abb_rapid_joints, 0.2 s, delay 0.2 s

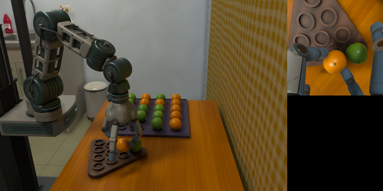R joints 57 -33 15 109 0 55 -12, 481 -283 76, 0 0 -100, 98 -20 0, 43, tips 0 -32 157, 98 0 156, 0 30 157, -99 0 155. Torso joints 463. Base. Camera 650 -1096 580, -10 92 -37, 99 10 -3
MoveAbsJ [56.7,-32.9,14.9,109.5,-0.3,55.4,-12.0], vmax, fine, tool0;
g_MoveTo 42.8;
Set_thumb [0.0,-31.6,156.6];
Set_index [98.5,0.0,155.5];
Set_middle [0.0,30.2,157.1];
Set_ring [-98.5,0.0,155.5];
Set_torso [463.5];
Set_base [0.0,0.0,0.0];

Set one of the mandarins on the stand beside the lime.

MoveAbsJ [56.7,-33.0,16.6,111.0,-0.2,52.1,-12.0], vmax, fine, tool0;
g_MoveTo 28.2;
Set_thumb [0.0,-29.1,156.1];
Set_index [97.9,0.0,155.6];
Set_middle [0.0,25.7,155.6];
Set_ring [-98.0,0.0,155.5];
